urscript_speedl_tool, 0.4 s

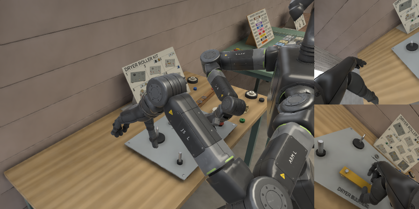R 202 717 887, 1 100 0, -78 1 62, 21, tips 16 22 107, 17 72 107, 6 43 74, -10 40 64, -21 39 58. L -57 470 584, 0 100 0, 82 0 -57, 96, tips 15 12 123, 21 -106 124, 4 -106 125, -13 -107 122, -28 -104 102. Base. Camera 774, 0 52 85, 100 1 0

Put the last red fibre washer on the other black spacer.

speedl(in_tool([-0.168, 0.068, -0.056, 0.00, 0.01, -0.08]), a=5) # right
rq_move(199) # right
set_thumb([0.000, 0.000, 0.000]) # right
set_index([0.000, 0.000, 0.000]) # right
set_middle([0.000, 0.000, 0.000]) # right
set_ring([0.000, 0.000, 0.003]) # right
set_little([-0.001, 0.000, 0.004]) # right
speedl(in_tool([0.001, 0.000, 0.000, 0.00, 0.00, 0.00]), a=5) # left
rq_move(0) # left
set_thumb([0.000, 0.000, 0.000]) # left
set_index([0.000, 0.000, 0.000]) # left
set_middle([0.000, 0.000, 0.000]) # left
set_ring([0.000, 0.000, 0.000]) # left
set_little([0.000, 0.000, 0.000]) # left
set_base([0.000, 0.000, 0.000])
